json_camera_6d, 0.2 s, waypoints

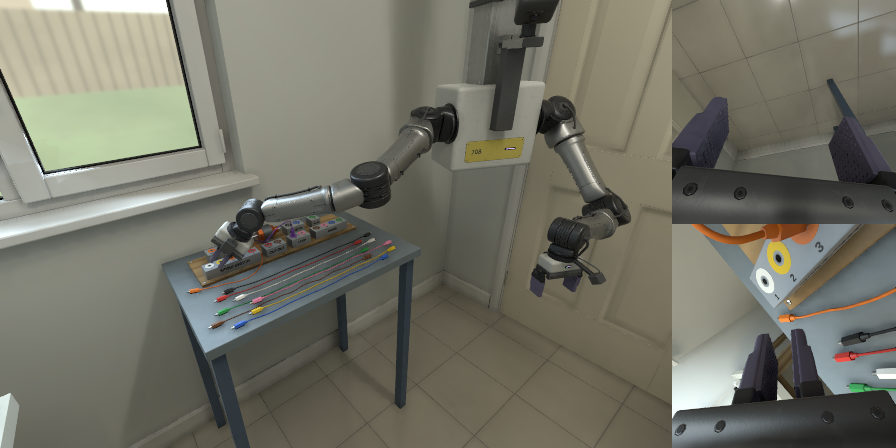R -331 100 952, -62 71 33, 78 59 21, 17. L 618 181 955, 5 90 43, -99 11 -12, 94. Base. Camera 1371, -5 -90 -43
{"right": {"position": [-0.331, 0.100, 0.952], "rotation": [0.045, -0.384, 0.922, 0.781, 0.589, 0.207], "gripper": 0.017}, "left": {"position": [0.618, 0.181, 0.955], "rotation": [0.153, 0.419, -0.895, -0.987, 0.112, -0.116], "gripper": 0.094}, "base": [0.000, 0.000, 0.000]}

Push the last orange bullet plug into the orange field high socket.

{"right": {"position": [-0.339, 0.113, 0.946], "rotation": [0.274, -0.073, 0.959, 0.684, 0.715, -0.141], "gripper": 0.017}, "left": {"position": [0.618, 0.181, 0.955], "rotation": [0.153, 0.419, -0.895, -0.987, 0.112, -0.116], "gripper": 0.094}, "base": [0.000, 0.000, 0.000]}
